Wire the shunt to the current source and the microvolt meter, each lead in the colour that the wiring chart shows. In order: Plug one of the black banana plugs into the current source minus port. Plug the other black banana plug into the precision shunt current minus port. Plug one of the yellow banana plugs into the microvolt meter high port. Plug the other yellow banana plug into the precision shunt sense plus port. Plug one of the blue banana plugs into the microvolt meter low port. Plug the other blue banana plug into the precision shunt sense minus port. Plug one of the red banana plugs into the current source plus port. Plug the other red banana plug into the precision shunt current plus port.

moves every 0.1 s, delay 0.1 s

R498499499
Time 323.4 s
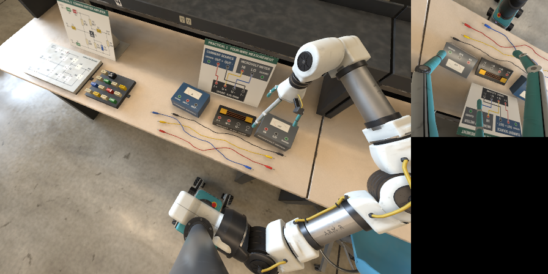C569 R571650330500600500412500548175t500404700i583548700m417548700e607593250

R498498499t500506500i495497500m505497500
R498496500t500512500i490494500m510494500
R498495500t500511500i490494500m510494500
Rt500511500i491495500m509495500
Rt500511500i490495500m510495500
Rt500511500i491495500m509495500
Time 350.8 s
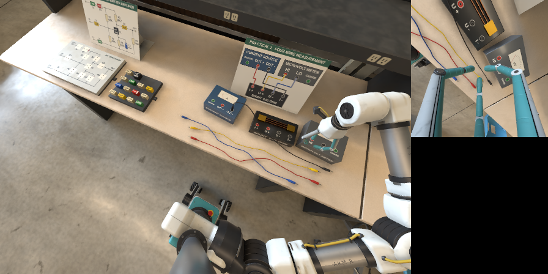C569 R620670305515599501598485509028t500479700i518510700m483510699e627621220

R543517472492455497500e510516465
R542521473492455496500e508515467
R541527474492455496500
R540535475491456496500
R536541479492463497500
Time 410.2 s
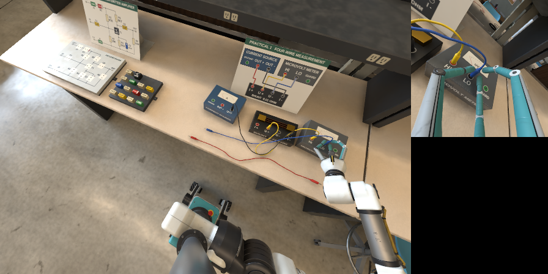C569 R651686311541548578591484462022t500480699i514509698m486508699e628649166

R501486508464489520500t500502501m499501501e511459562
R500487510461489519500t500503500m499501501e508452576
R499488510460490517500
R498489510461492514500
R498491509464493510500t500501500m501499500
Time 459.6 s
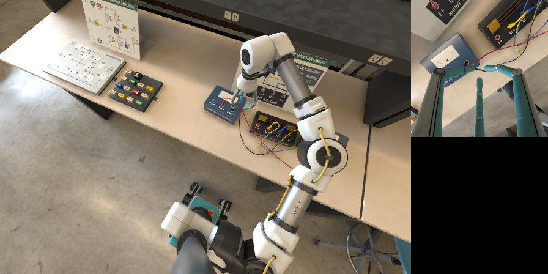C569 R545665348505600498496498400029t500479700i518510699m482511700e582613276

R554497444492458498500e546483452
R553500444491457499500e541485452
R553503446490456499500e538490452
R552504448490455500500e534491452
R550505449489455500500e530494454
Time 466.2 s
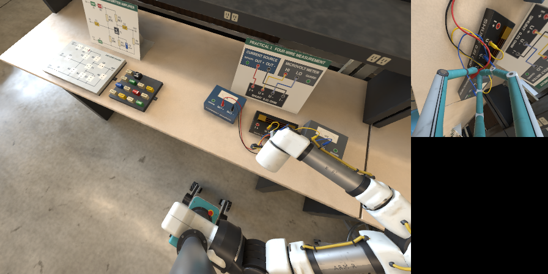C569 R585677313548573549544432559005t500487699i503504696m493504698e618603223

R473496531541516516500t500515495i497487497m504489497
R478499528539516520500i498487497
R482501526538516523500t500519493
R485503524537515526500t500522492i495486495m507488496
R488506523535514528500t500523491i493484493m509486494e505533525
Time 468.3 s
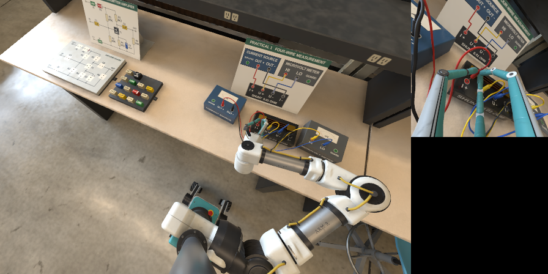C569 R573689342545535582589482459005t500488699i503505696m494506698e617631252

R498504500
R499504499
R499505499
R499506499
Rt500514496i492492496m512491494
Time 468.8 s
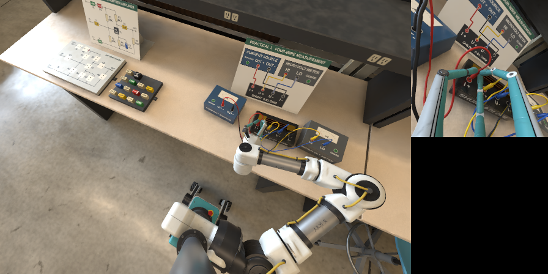C569 R572691342545533583589481459005t500489699i503506696m494506698e617633253

R498503500t500508498i498495499m506494497
Rt500506498i500496499m503495498
Rt500507498i499495499
Ri498495499
hold
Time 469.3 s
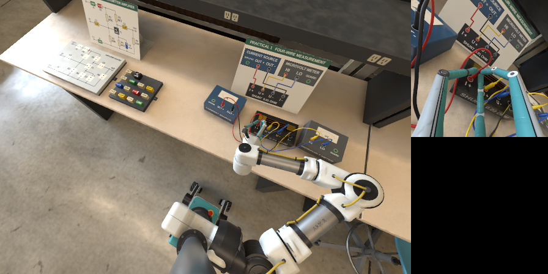C569 R572692342545533583589481459006t500489699i506507697m495507698e617633254

R499502500
R499505500
R499508500
R499509500
R499508500
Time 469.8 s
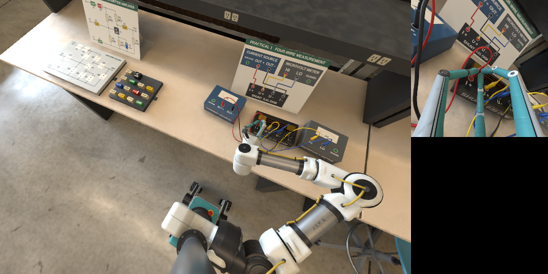C569 R572693343545533583589481459005t500491698i509507699m496505697e617634254

hold
R499502500t500502499i492495497m499498500
R499498500t500496501i496498498m494501502
R499496500t500490502i501501500m488505503
Rt500489502i503502500m487506503
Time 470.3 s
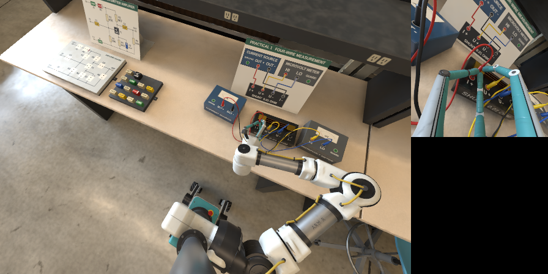C569 R572695343545533583589481459006t500493698i514507700m497504696e617635255

R500495501496499502500t500491501i505503501
R501494501491497505500
R502491502484494510500t500499500
R503490503477492514500t500501500
R503488504470490517500
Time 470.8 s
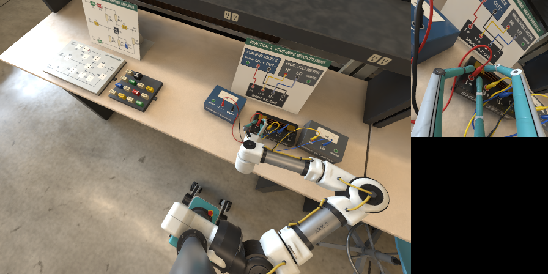C569 R573694342541543580591482463027t500479700i517510700m483509700e619632249

R503487506465489519500
R502486508462489519500
R502487510460489517500
R501489511460489515500
R499492510462489512500
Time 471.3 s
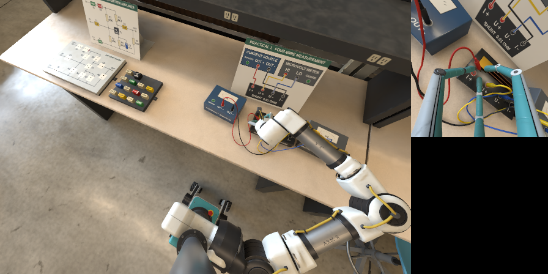C569 R573692343516584551598492483027t500480700i517510700m483510700e621626242

R498493509466490509500t500501499i498499499m502499499e472501544
R497494507472492506500t500507498i491495497m509495497
R498496505480495503500t500502500i498499500m502499500
R498497502489497501500t500502501i498499501m502499501
Rt500502501i499499501m501499501
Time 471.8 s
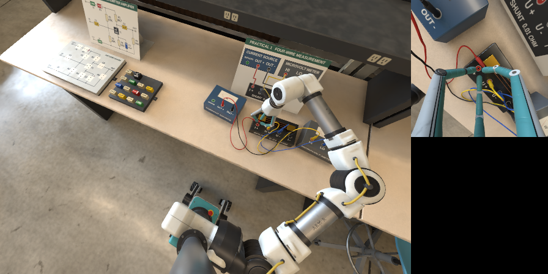C569 R572691344500600507600500498015t500485698i512507698m489506698e610626258

Rt500504500i497498500m503498500
Rt500505500i496498500m504498500
Rt500504500i497498500m504498500
Rt500504500i496498500m504498500
Rt500504500i496498500m504498500
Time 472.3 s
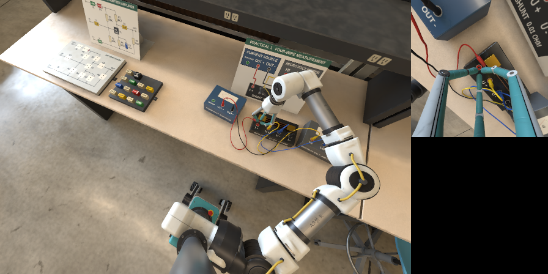C569 R572691344500600503600500499008t500489699i509505699m491505699e609626260

Rt500504500i496498500m504498500
Rt500504500i496498500m504498500
R498501499t500504499i495497498m505497498
R498503499t500506498i493496497m507496497
R498506499t500505498
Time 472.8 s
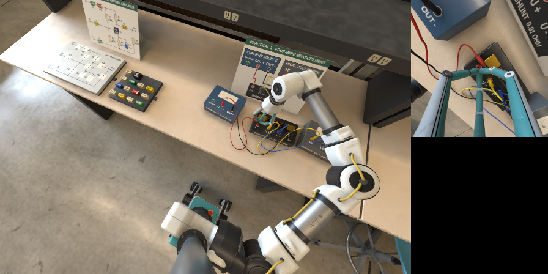C569 R572691344500600504600500499000t500494700i505503700m495503700e609626260

R499507500
R499507500
R499507499
R498506499
hold
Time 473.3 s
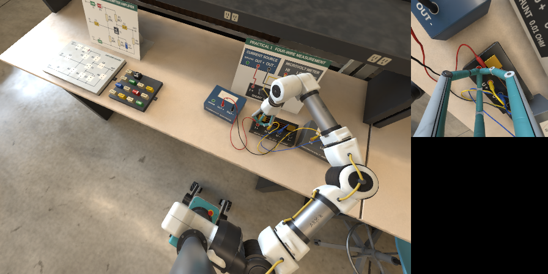C569 R572694344500600504600500499000t500495699i505503700m495503700e610628260

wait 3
Rt500504499i495497498m505497498
Rt500500499i499499499m501499499
Rt500496500i503501500m497502500
Rt500495500i504502500m496502500
hold
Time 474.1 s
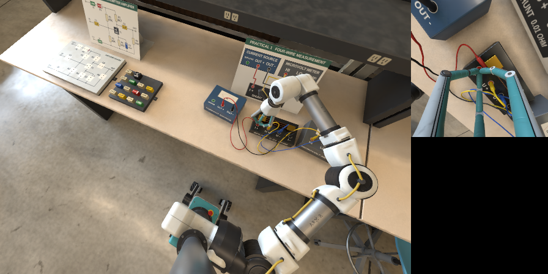C569 R572695344500600504600500499003t500492699i507504699m493504700e610628260

Rm498501500
R499494500t500496500i504502500m496502500
R499485500t500490500i509505500m491505500
R498472500
R497459499
R495449500499496499500i501501500
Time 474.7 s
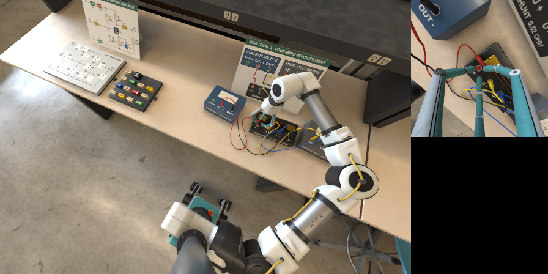C569 R572691344500600504600500499026t500480700i517509700m483509700e609627260

R492445501497488496500
R489452504495477493500
R487467506492467490500
R488481508490461489500
R489490509488459489500e461483523
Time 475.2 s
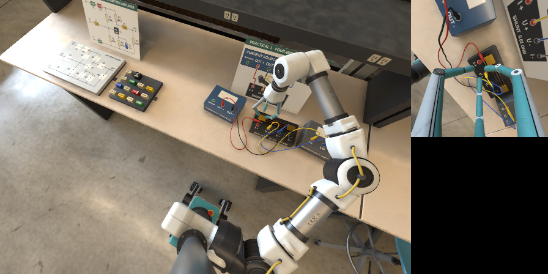C569 R570672345506600500598494521029t500479700i518510700m482510700e600617265

R491495511486459490500e458484523
R491498512485459491500e456485522
R493508513484459492500e460495522
R495521513483459493500e464505524
R497535511484466495500
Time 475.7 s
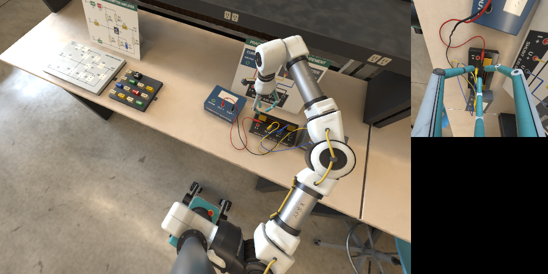C569 R568669348522597489571492570029t500479700i518510700m482510700e583611274

R499545507488476496500
R501546504494487498500
R502540501498494499500
R501527499
R500514498
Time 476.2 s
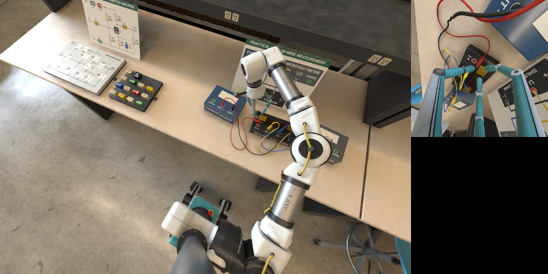C569 R569687351533593483538504592029t500479700i518510700m482510700e578618280

hold
hold
hold
R498507500
R498515500
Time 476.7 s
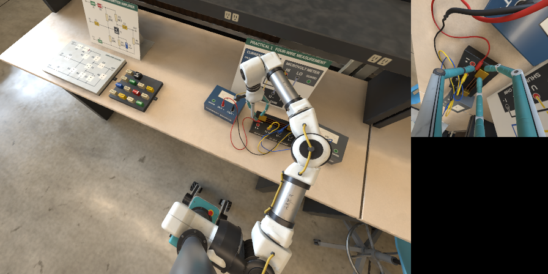C569 R569691351534593483538503593029t500479700i518510700m482510700e579620281

R498521499
R499521499
R499518499
R499514499t500503500i497498500m503498500
R498511499t500505500i495497500
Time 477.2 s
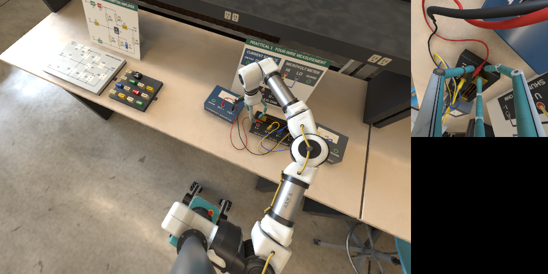C569 R569698351534593483538503592029t500479700i518510700m482510699e580623282

Rt500505500m504499501
Rt500505500i495497500m504499501
Rt500505500i495497500m504500501
Rt500505500i495497500m503500501
Rt500499500i495497500m499503502
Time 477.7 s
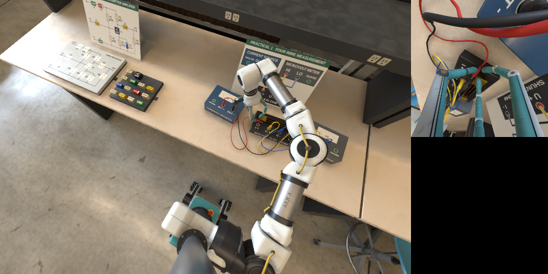C569 R570698352535592484538502593019t500487700i510506700m479510698e581624283

Rt500499500i495497500
R501508499i495497500m498503502
Rt500506498i495497497m504500500
Rt500509497i492495495m508498499
Rm508498500
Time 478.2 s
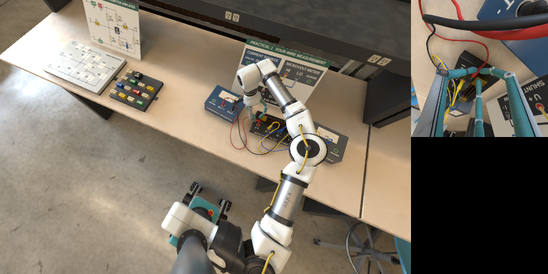C569 R570699352535592484538502593017t500486700i505503700m478510697e581624283

hold
Ri494494497
hold
hold
R499498498
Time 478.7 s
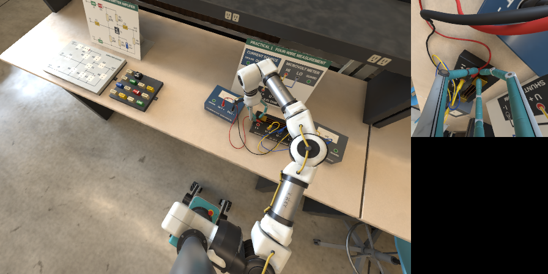C569 R570699352535592484538502593014t500490699i503505699m479510696e581624283

R499488497
R497473492502498500500
R495459485507496498500t500504499i496495498m504498499
R492453475516493495500t500505499i495494498m504498500
R490457467522491492500t500498502i504500503m497502503
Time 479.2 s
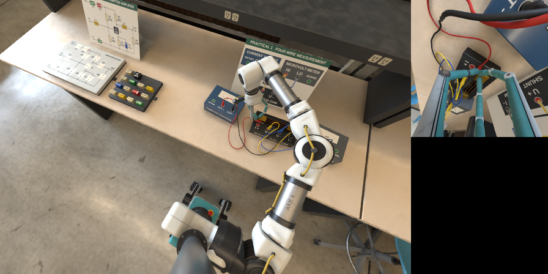C569 R569694350535593485537501593005t500493698i500502697m485508697e582619278

R490465463527489491500t500501502i503499503m499501503e534456448
R492478472520491493500t500503501i502499501m501499502e523471462
Rt500506500m504498500e511484479
Rm505497500
Rm505497500
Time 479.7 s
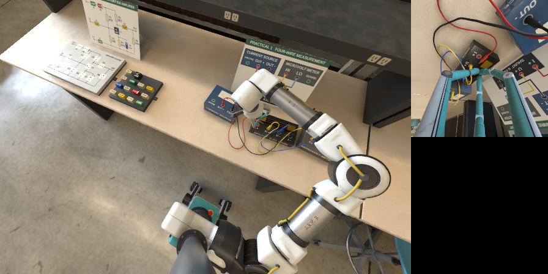C569 R567678341544588519522468592004t500494700i502504700m487508700e594603262

Rm504497500
Rm505497500
R499497501499501500500t500496499i505500500m501500500
R501492505496502502500t500490499i510503500m496503500
R503490512491506504500t500486499i514506499m490506499
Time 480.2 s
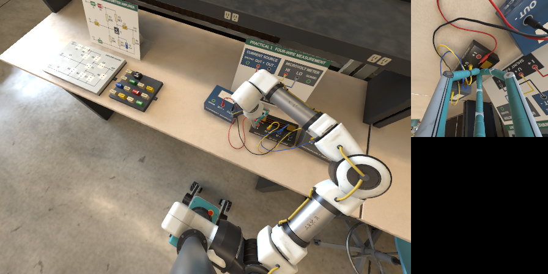C569 R567679341544588519522469592000t500495701i503504700m492504700e593603262

R507495522484510506500i510505500
R509507529480513508500
R510523530478514508500
R508534524482512507500
R505535514489507504500
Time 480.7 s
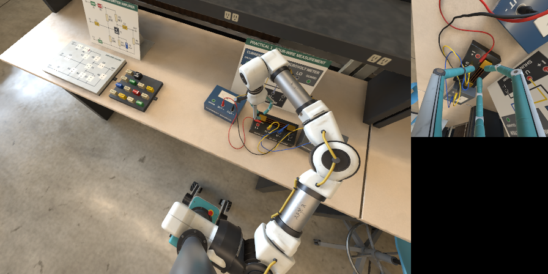C569 R569680348537593492537493592028t500480699i517510700m482510699e584611274

R502528506
R500515501499501500500
hold
R499501500
hold
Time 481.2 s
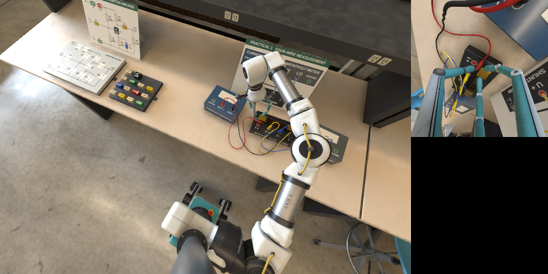C569 R571690350532593480544504590028t500480699i517510700m482510699e579620281

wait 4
R499499499
hold
hold
R499507499
R499515499500499500500
R499521500
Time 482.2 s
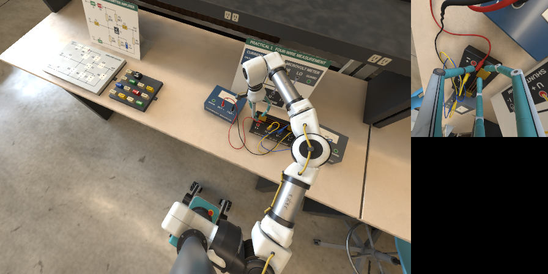C569 R571692351532593481544504590028t500480699i517510700m482510699e580620281

R499521500
R498518499
R498515499t500502500i497498500m502499500
Rt500504500i495497500
R499510499500500500500t500504500i495497500m502499501
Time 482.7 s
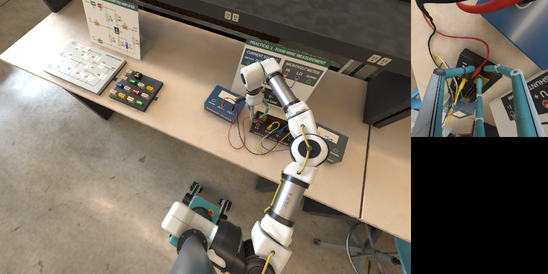C569 R571698351533593481543503590027t500481699i516509700m480511698e581624282

Rt500504500i495497499m503500501
Rt500504500i495497500m502500502
Rt500504500i496498500m502501502
Rt500504500i496498500m498503502
Rt500499500i495498500
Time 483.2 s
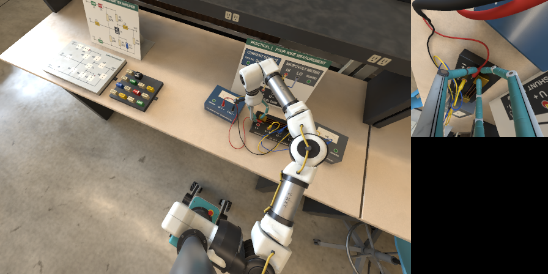C569 R571699352534592482543502590018t500487699i508505700m478511698e581624283

Ri496497500m498503502
Rt500501500i499499500
Rt500509497i492495495m507498500
hold
Rt500507498i493494497
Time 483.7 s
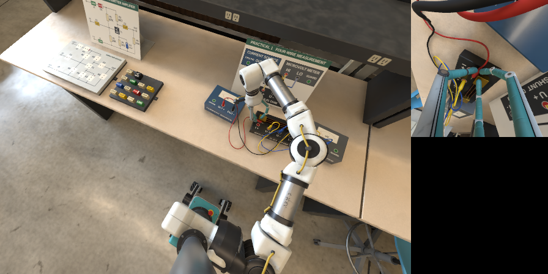C569 R571699352534592482543502590015t500489699i503504698m478511696e581624282

Ri495494498
hold
hold
R501498498
R500488497
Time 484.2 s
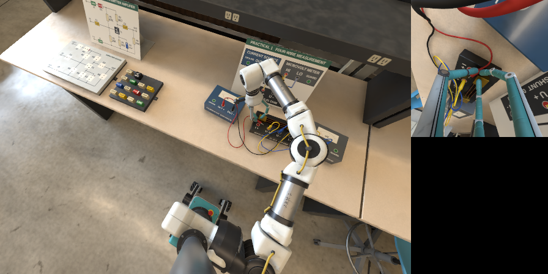C569 R571699352534592482543502590014t500490699i502505698m478511696e581624282

R498473492503499500500
R495460485507497498500t500504499i496495498m504498500
R491454475515493494500t500506499i495494498m504498500e525455463
R489456467522490492500t500498501i503499502m497502502
R489467469522490492500t500502501m500500502
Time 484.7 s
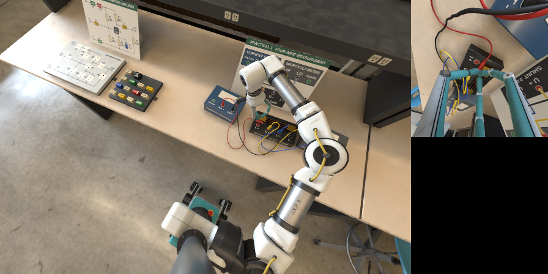C569 R570686346538592494538491592005t500493698i498502698m486508697e585615275

R492481479515494495500
Rt500504501
Rt500505500m503498501
Rm503498500
Rm504498500
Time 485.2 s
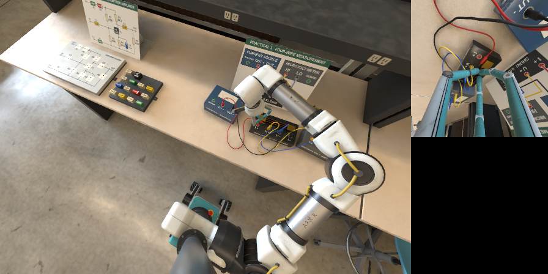C569 R568680341543590512531473591004t500494701i501504700m487507700e592604264

R499497501499500500500t500495499i508501500m503498500
R501494505496501501500t500489499i513504500m497502500
R504493511492502503500t500486499i515506500m493504500
R507497518485504505500t500491500i509505500
R510507523481505506500
